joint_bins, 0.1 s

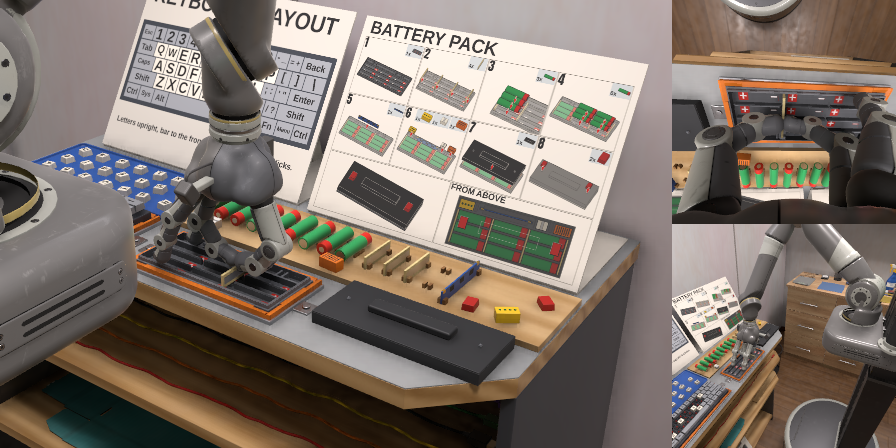R joints 12 47 28 120 -57 26 -40, 506 112 35, 3 4 -100, 1 100 5, 0, tips 0 -12 158, 30 98 174, 0 8 160, -30 98 175. Torso joints 828. Base. Camera -289 -550 589, 76 49 -43, 55 -83 2

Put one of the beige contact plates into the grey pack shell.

133 130 131 127 130 127 123 0 128 128 128 128 128 128 128 128 128 128 128 128 128 128 128 128
